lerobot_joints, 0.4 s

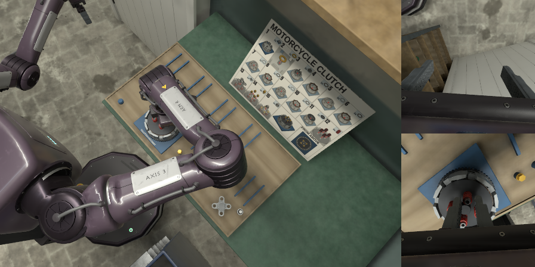R joints 100 37 -120 114 -65 -2 25, 405 -143 99, 0 0 -100, -65 -76 0, 21. L joints 25 12 8 86 18 -114 -59, 545 370 126, 0 1 -100, 50 87 0, 110. Torso joints 830. Base. Camera 221 -412 1056, 21 15 -97, 60 -80 1
{"right_j1.pos": 100.4, "right_j2.pos": 36.6, "right_j3.pos": -120.1, "right_j4.pos": 114.2, "right_j5.pos": -64.6, "right_j6.pos": -2.1, "right_j7.pos": 25.3, "right_grip.pos": 19, "left_j1.pos": 25.5, "left_j2.pos": 12.1, "left_j3.pos": 7.7, "left_j4.pos": 86.0, "left_j5.pos": 18.0, "left_j6.pos": -113.9, "left_j7.pos": -58.8, "left_grip.pos": 100, "t1.pos": 829.8, "forward.pos": 0.0, "left.pos": 0.0, "turn_left.pos": 0.0}

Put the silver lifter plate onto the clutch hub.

{"right_j1.pos": 106.5, "right_j2.pos": 49.7, "right_j3.pos": -124.5, "right_j4.pos": 122.1, "right_j5.pos": -65.7, "right_j6.pos": -2.4, "right_j7.pos": 13.4, "right_grip.pos": 36, "left_j1.pos": 25.5, "left_j2.pos": 12.1, "left_j3.pos": 7.6, "left_j4.pos": 86.1, "left_j5.pos": 18.0, "left_j6.pos": -113.9, "left_j7.pos": -58.8, "left_grip.pos": 100, "t1.pos": 829.3, "forward.pos": -0.1, "left.pos": 0.0, "turn_left.pos": 0.0}
